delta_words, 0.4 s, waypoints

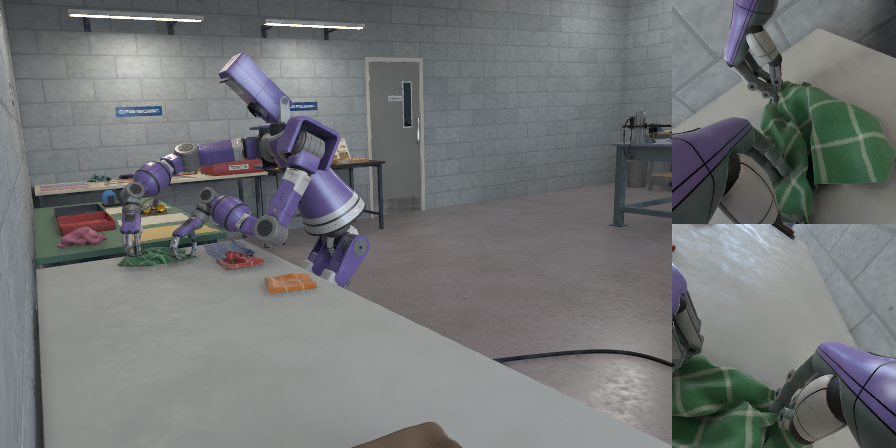R -717 411 1871, 0 100 0, 16 0 -99, 0, tips 13 50 121, 24 55 125, 3 58 125, -12 51 122. L -564 441 1918, -2 100 -2, 80 3 60, 42, tips 15 -20 124, 21 -77 125, 4 -78 125, -13 -76 122. Base. Camera 1257, -1 18 98, 100 5 0

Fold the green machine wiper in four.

R right 0 open 1t506522487i495482492m501491495r500500500 L left 2 down 4 near 2 tipaway 0 close 42t502473494i499521497m500514498r500511500
